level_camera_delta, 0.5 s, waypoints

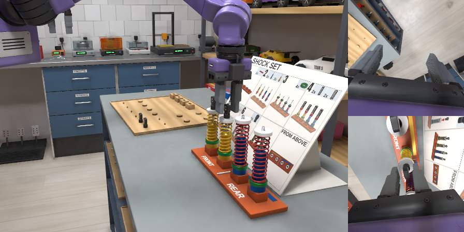R 133 223 746, -1 100 0, 95 1 30, 30. L -494 67 1401, 0 100 0, -86 0 50, 94. Base. Camera 1220, 0 31 95, 100 0 0

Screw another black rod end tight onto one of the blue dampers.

R481440526500470500500 L500500500 B500500500
